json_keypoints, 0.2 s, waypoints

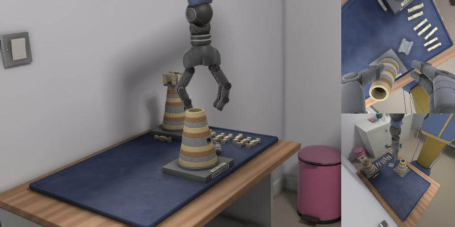R 661 -139 180, 0 0 -100, -65 -76 0, 67, tips 0 -45 176, 15 44 178, -15 44 178. Base. Camera -23 945 515, 58 -77 -27, -81 -58 -7
{"arm": {"points": [661.1, -138.5, 299.9, 688.9, -105.8, 179.7, 632.2, -171.3, 180.0], "thumb": [0.0, -45.4, 176.5], "index": [15.2, 43.6, 178.0], "middle": [-15.2, 43.8, 178.0]}, "base": [0.0, 0.0, 0.000]}

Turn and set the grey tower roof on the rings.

{"arm": {"points": [671.4, -181.1, 219.5, 706.4, -155.8, 99.5, 636.3, -206.4, 99.6], "thumb": [0.0, -45.7, 176.5], "index": [15.2, 43.7, 178.1], "middle": [-15.2, 43.7, 178.1]}, "base": [0.6, 0.3, -0.001]}
